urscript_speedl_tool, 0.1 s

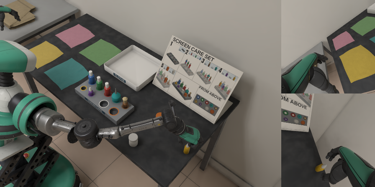R 222 1038 622, 0 100 0, 100 0 -4, 47, tips 15 16 125, 23 78 126, 6 78 126, -10 40 66, -21 39 59. L -761 909 1347, 0 100 0, -56 0 -83, 96, tips 15 12 123, 21 -106 124, 4 -106 125, -13 -107 122, -28 -104 102. Base. Camera 1124, 1 75 66, 100 -1 0

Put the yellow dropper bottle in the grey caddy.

speedl(in_tool([-0.002, 0.001, 0.013, 0.00, 0.00, 0.00]), a=5) # right
rq_move(129) # right
set_thumb([0.000, 0.000, 0.000]) # right
set_index([0.000, 0.000, 0.000]) # right
set_middle([0.000, 0.000, 0.000]) # right
set_ring([0.000, 0.000, 0.000]) # right
set_little([0.000, 0.000, 0.000]) # right
speedl(in_tool([0.000, 0.000, 0.000, 0.00, 0.00, 0.00]), a=5) # left
rq_move(0) # left
set_thumb([0.000, 0.000, 0.000]) # left
set_index([0.000, 0.000, 0.000]) # left
set_middle([0.000, 0.000, 0.000]) # left
set_ring([0.000, 0.000, 0.000]) # left
set_little([0.000, 0.000, 0.000]) # left
set_base([0.000, 0.000, 0.00])
